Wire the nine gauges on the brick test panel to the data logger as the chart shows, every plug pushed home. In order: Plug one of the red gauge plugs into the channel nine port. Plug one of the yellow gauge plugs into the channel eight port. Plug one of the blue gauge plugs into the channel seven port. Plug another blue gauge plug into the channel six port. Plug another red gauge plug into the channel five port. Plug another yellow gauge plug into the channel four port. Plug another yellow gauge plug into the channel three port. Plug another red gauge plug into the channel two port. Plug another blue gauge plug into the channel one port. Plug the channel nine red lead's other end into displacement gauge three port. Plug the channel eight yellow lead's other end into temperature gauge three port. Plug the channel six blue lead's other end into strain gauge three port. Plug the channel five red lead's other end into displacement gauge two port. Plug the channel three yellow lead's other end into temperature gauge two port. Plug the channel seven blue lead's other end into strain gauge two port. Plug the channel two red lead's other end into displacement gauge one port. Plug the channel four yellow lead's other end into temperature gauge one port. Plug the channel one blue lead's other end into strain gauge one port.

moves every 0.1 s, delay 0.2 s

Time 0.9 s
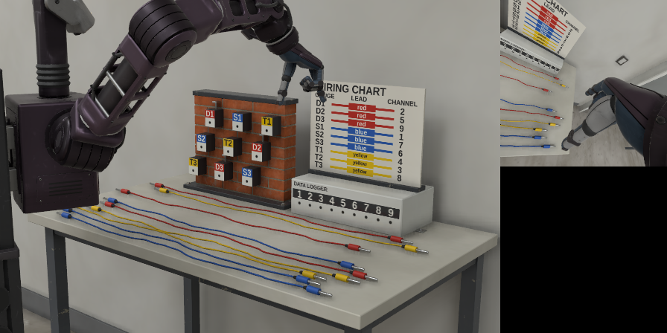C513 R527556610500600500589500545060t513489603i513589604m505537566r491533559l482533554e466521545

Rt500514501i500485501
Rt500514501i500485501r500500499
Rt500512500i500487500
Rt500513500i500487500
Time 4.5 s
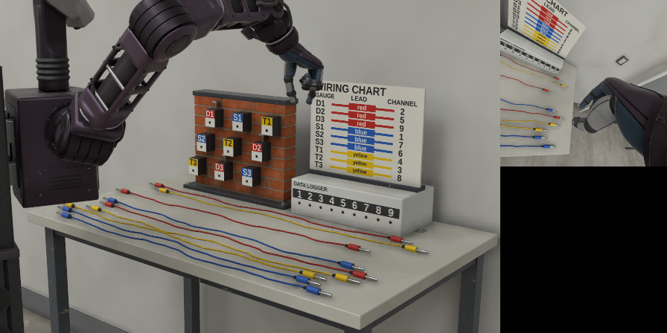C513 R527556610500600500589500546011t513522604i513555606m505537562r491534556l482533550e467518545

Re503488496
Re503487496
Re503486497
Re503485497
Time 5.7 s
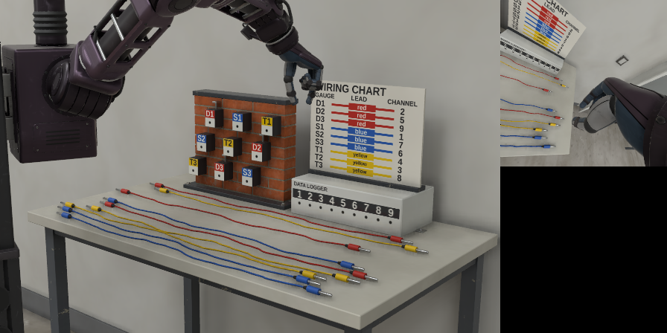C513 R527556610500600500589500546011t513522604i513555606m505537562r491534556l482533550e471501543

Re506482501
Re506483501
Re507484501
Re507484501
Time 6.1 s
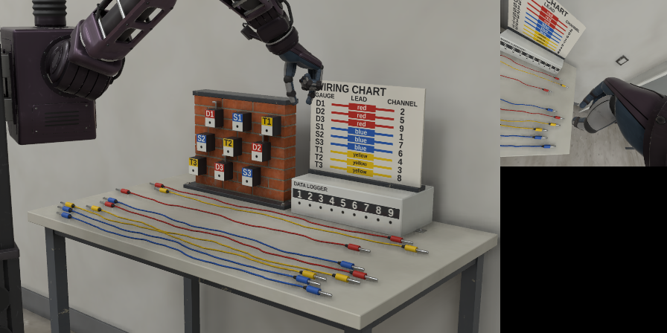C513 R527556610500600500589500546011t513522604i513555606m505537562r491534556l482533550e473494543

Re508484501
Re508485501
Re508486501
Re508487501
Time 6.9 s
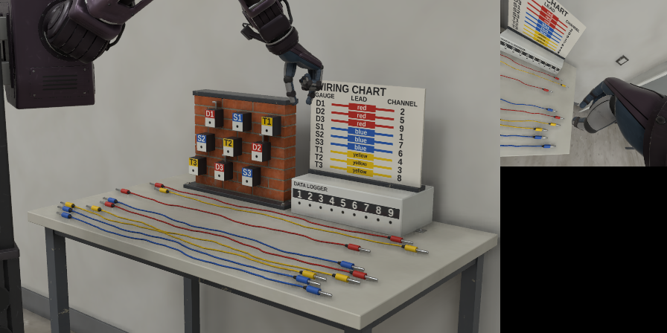C513 R527556610500600500589500545011t513522604i513555606m505537562r491534556l482533550e479482545

Re506494499
Re504496499
R499498501e503496499
Re502497499
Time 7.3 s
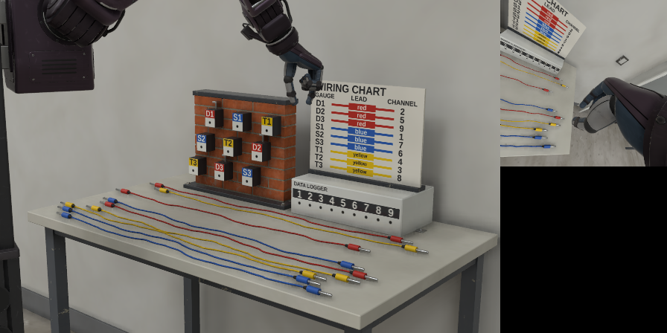C513 R527556610500600500589500545011t513522604i513555606m505537562r491534556l482533550e482479546

hold
Re501498499
hold
hold
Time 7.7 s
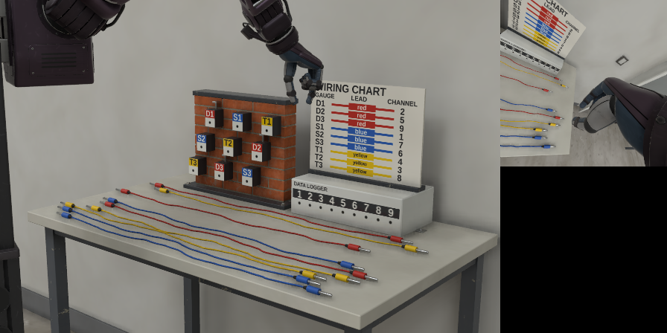C513 R527556610500600500589500545011t513522604i513555606m505537562r491534556l482533550e483477546

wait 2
R499499500
R499499497500500499500
R501500492500499498500
R502501485500498497500e493513479
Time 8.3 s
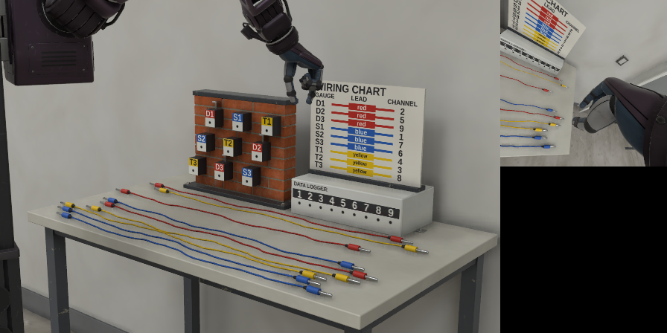C513 R527556610500600500589500545011t513522604i513555606m505537562r491534556l482533550e484477546

R503502480500497495500e490520472
R503503475500497494500e487527467
R502506472499497493500e483532464
R501508470499497492500e480539464
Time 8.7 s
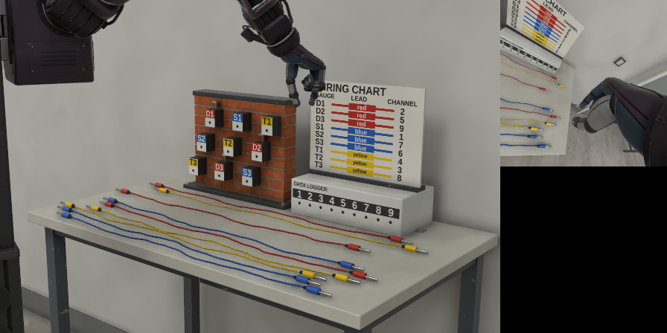C513 R528556605504600501588497547011t513522604i513555606m505537562r491534556l482533550e482481539

R500512470499497491500e476545464
R498514471499497491500e471552464
R495518472499497490500
R493520476498497490500
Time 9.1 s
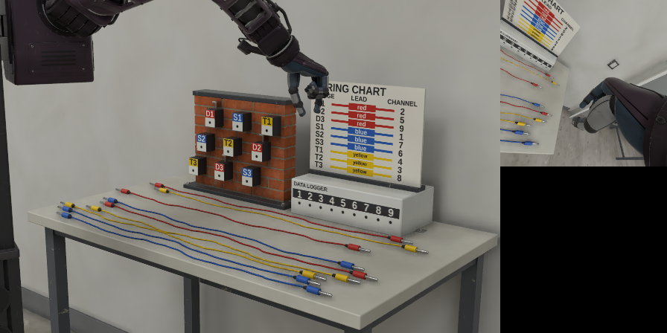C513 R530559594514599501585488551011t513522604i513555606m505537562r491534556l482533550e474495525

R492523481498497490500e464566483
R491524486497498490500e463568490
R490524492498499491500e463568498
R489523497498499491500e465563506
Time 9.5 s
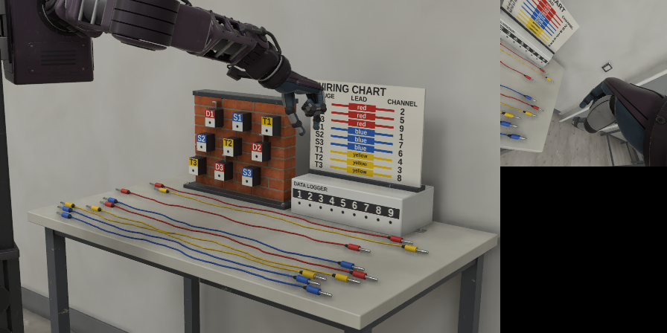C513 R528567583527596500581478555011t513522604i513555606m505537562r491534556l482533550e462518515

R489521501498499492500e466559512
R489519505497500493500e469554516
R490516507497500494500e474547520
R491514509498501495500e477541521
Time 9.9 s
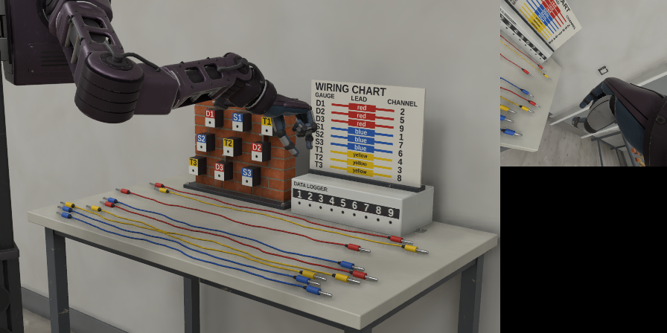C513 R525576581538592498576470557011t513522604i513555606m505537562r491534556l482533550e448543516

R493511509499501496500e481533520
R494508508499501497500e485524517
R496506506499500498500e489517513
R498503504499500498500
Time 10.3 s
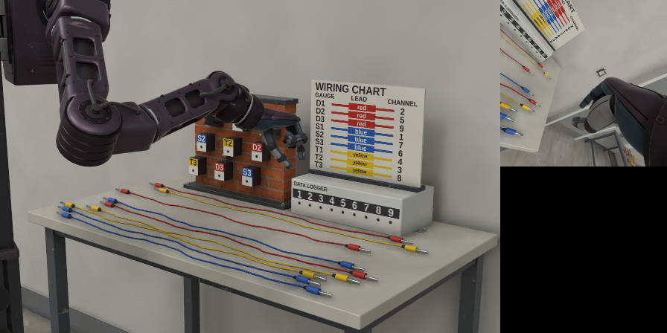C513 R522581583544590496575466557011t513522604i513555606m505537562r491534556l482533550e439559524

R499501503
hold
hold
hold
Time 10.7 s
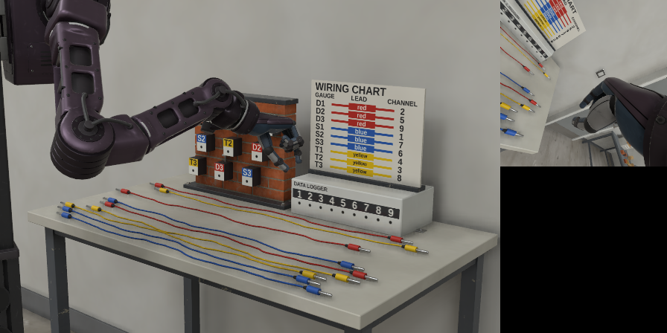C513 R521583585547588495574464557011t513522604i513555606m505537562r491534556l482533550e436564527

R501501500
R504504497497502499500e499506505
R510512491493505498500e496516516
R516521487488509497500e494527530
R518531486484511498500e494534544
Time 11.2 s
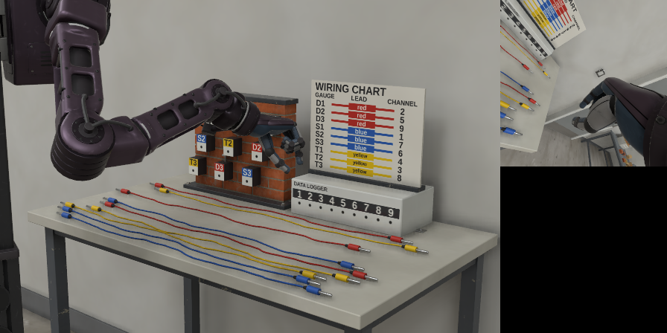C513 R522584584547588492574465557011t513522604i513555606m505537562r491534556l482533550e436565528

R516538491481511501500e495538556
R511543501479510505500e498537565
R506542513479507508500e500530568
R501537522481504509500e502522565
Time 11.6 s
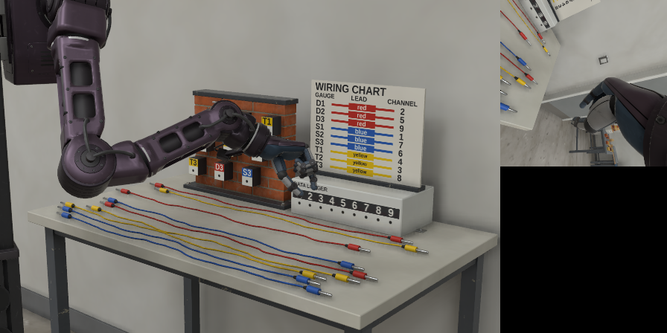C513 R528596578546583468581475553011t513522604i513555606m505537562r491534556l482533550e434576543

R498527525485501509500e502514554
R498517521490499507500e502508538
R498508512495499504500e501504521
hold
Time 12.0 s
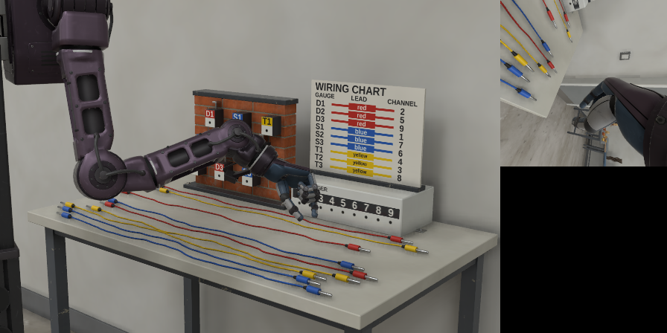C513 R528609585535578448585497552011t513522604i513555606m505537562r491534556l482533550e434586567

hold
hold
hold
B501500501
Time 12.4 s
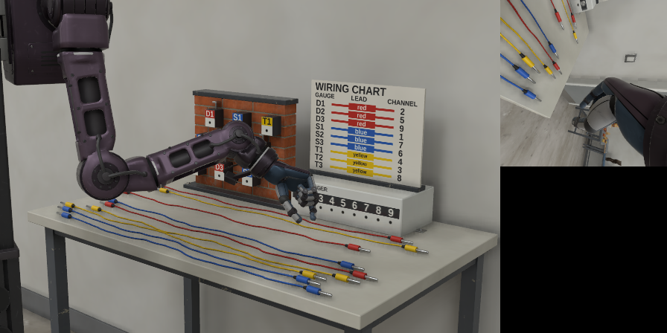C513 R528610587534577446585500553011t513522604i513555606m505537562r491534556l482533550e434587572

B508500507
B520501517
B534503528
B546504537
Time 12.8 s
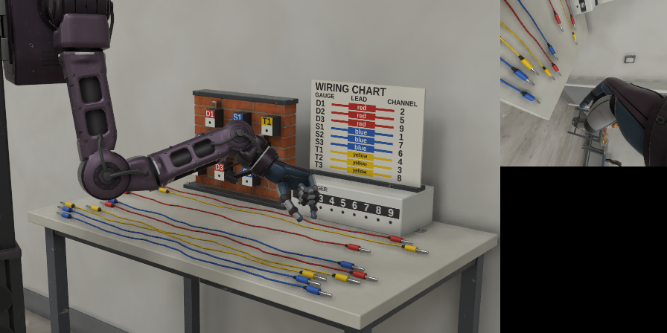C513 R529609589535577447584499554011t513522604i513555606m505537562r491534556l482533550e435587573

B554505544
B559506549
B561506551
B559506549
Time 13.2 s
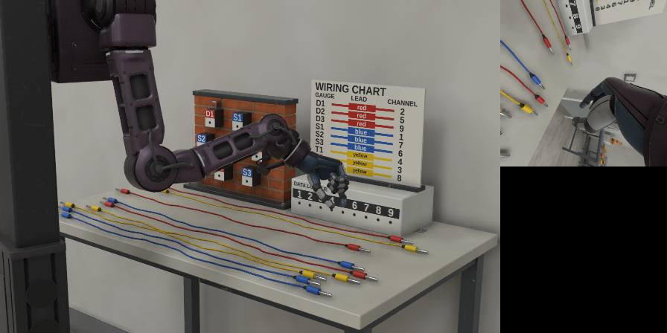C513 R549610617540577451577500563011t513522604i513555606m505537562r491534556l482533550e454587588

B555506545
B545505537
B535503529
R497498498 B522501519
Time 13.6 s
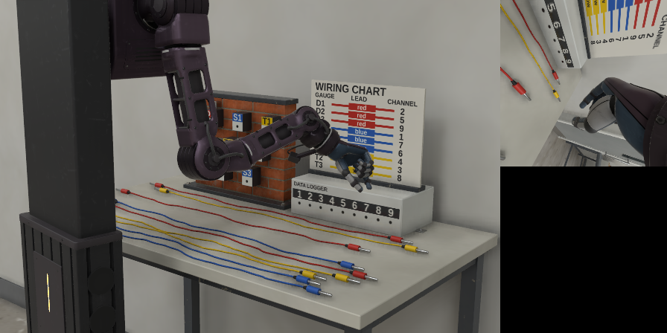C513 R566610653547577457568500573011t513522604i513555606m505537562r491534556l482533550e476587611

hold
hold
hold
hold
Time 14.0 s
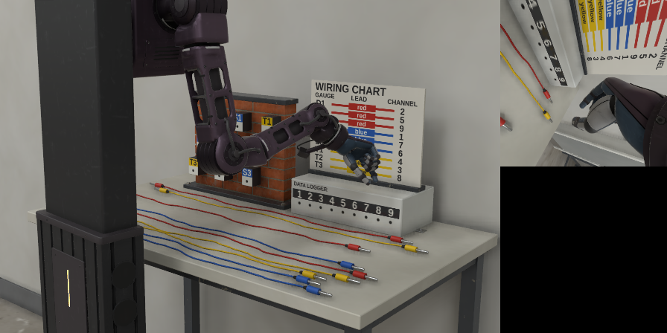C513 R571610665549577459565500576011t513522604i513555606m505537562r491534556l482533550e485587621

hold
hold
hold
hold
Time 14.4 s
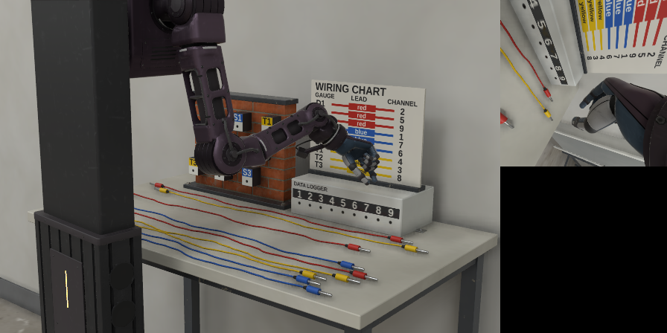C513 R570610664549577459565500576011t513522604i513555606m505537562r491534556l482533550e485587621

R499500500
R502507500500498500500e506498491
R506515500500495500500
R511525499500494500500
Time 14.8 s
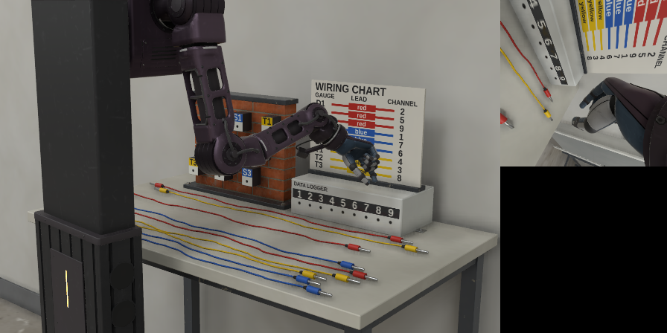C513 R570610664549577459565500576011t513522604i513555606m505537562r491534556l482533550e485587621

R515532501500494500500
R519539505500494499500
R520541508500493499500
R518537510500493500500
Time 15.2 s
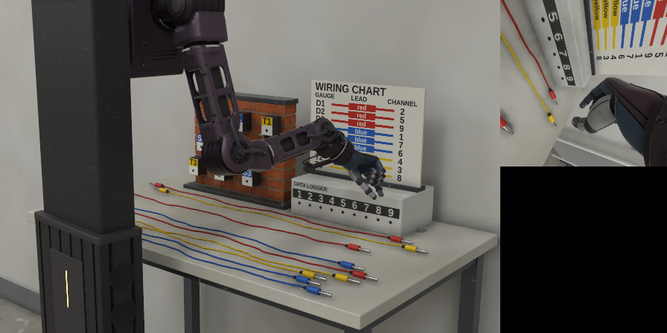C513 R575620664552577462559500581011t513522604i513555606m505537562r491534556l482533550e489586618

R516531511500493500500
R512522511500493500500
R508515509500494500500
R503507505500496500500
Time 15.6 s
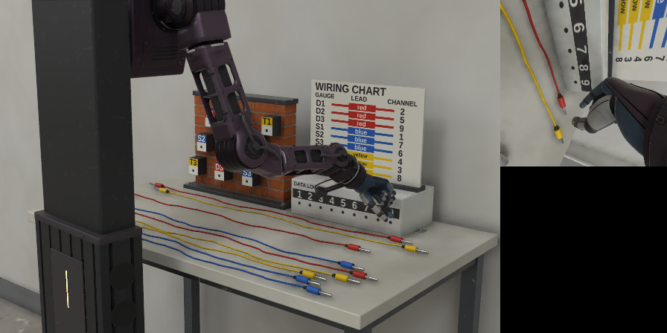C513 R583634668555577467551500586011t513522604i513555606m505537562r491534556l482533550e496584622

hold
hold
hold
R505508501
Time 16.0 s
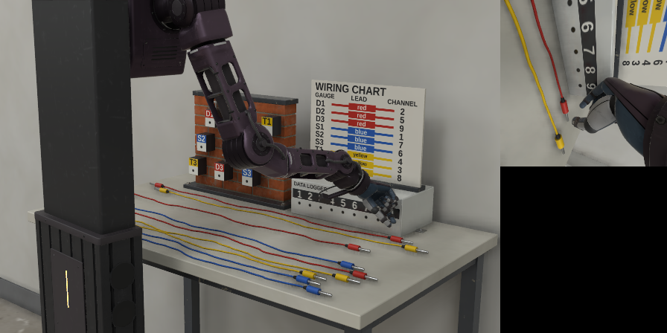C513 R584637670557576469547500588011t513522604i513555606m505537562r491534556l482533550e499583623

R510517502
R511522503
R508520503
R503516502
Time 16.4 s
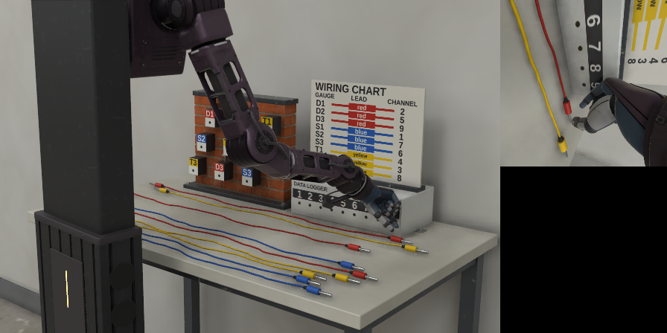C513 R587641670557577469547500588011t513522604i513555606m505537562r491534556l482533550e501582625

R500512500
R499507500
hold
hold
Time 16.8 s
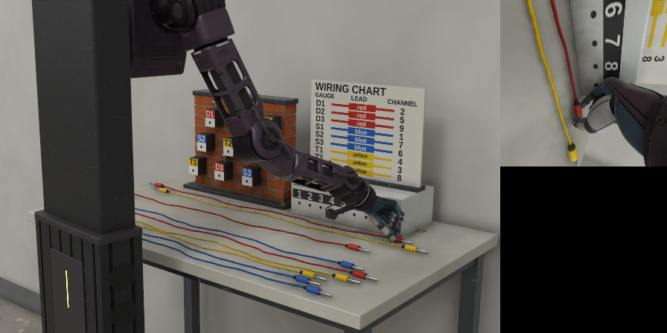C513 R588647671557577469547500588011t513522604i513555606m505537562r491534556l482533550e504581631

Rt500505500i501494500
hold
Rt500505500i501494500
Rt500504500i500494500
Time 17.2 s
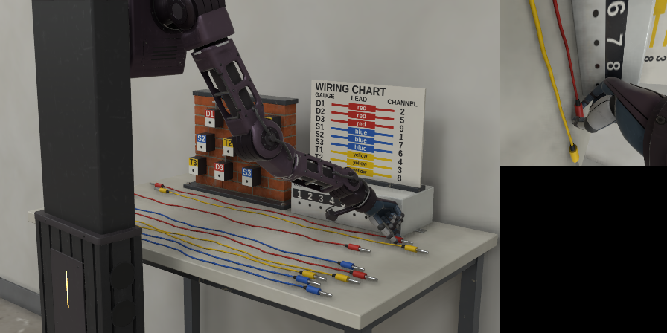C513 R588648671557577469547500588007t513525604i513553606m505536562r491534556l482533550e504581631

Rt500504499i500494498
R499500500t501509497i502490496m500500498r500500498l500500498
Rt502514495i503486494m500500497l501500498
Ri502488495r500500497
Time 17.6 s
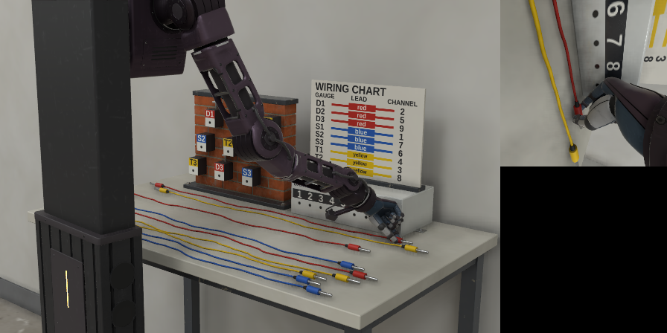C513 R588647671557577469547500588004t512526605i513549606m505536562r491534556l482533550e504581631

Rt502514495i502487495m500500497l501501498
Rr500500498
Rm500500497r500500498l500500498
hold
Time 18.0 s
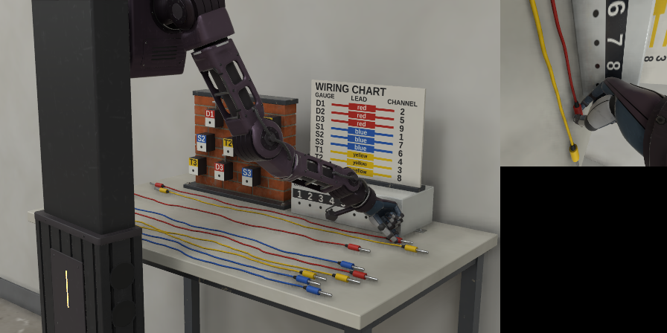C513 R588648671557577469547500588003t512527604i514548605m505537558r492534553l483533547e504581631

Rt502513496m500500497r500500498l500500498
R498497499
R497492497t502514496i501486495m500500498r500500498l500501498
R495486494497494499500t502512497i500488496m500501498r500501498
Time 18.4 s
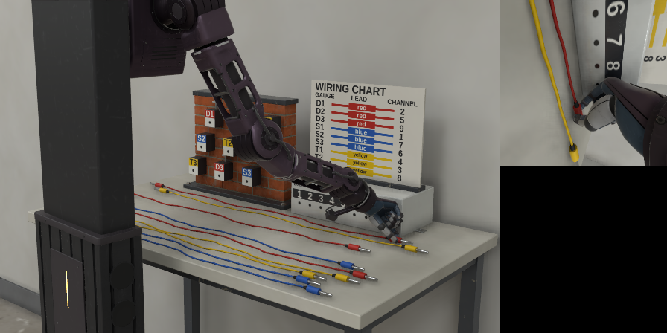C513 R588647671557577469547500588003t512527604i515548605m505537555r492534550l482533545e504581631

R491481492492484498500t502510497i500490496l500501498
R487479490487475497500t502511497r500501498
R484479489484472498500t502513496i502488496r500501499l500501499
R482481489484471498500t502514495i502487495
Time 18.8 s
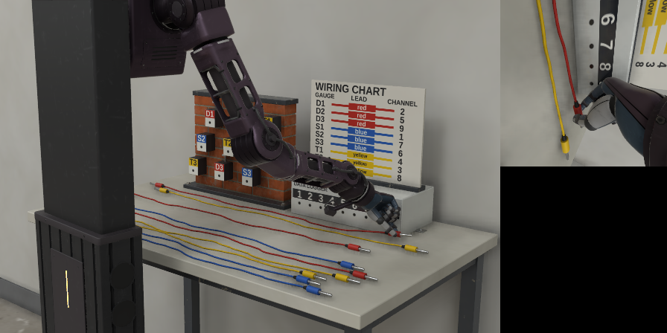C513 R586642668562573472536505593003t513527604i513548605m505538553r492535548l482535543e504581623

R481483490484471498500t502515495r500501499
R478488490484471498500i503486495
R475493492484471498500
R478501498484471498500t501514495
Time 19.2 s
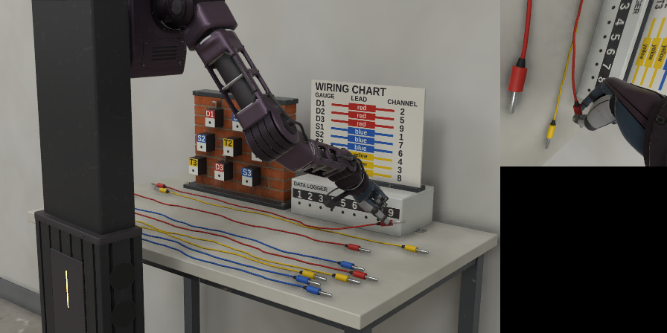C513 R580635664573566483500525597003t513527604i513548605m505538553r492536547l482535543e511573603

R486509506484471498500
R496514513484472498500
R505515517483472498500
R509513516484472498500
